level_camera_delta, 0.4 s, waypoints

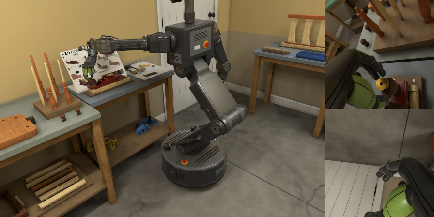R 302 1009 1934, -11 -4 99, -20 98 2, 70, tips 15 5 124, 24 89 125, 6 90 126, -10 40 66, -22 39 60. L -525 563 1536, 0 100 -1, 28 1 96, 33, tips 15 -23 125, 24 -70 126, 6 -71 125, -10 -41 66, -22 -39 60. Base. Camera 1443, -3 48 88, 100 7 0

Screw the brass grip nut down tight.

R500501500500500500499t500500500i500500500m500500500r500500500l500500500 L500500502499459500500t500501500i500500500m500499500r500500500l500500500 B500500500
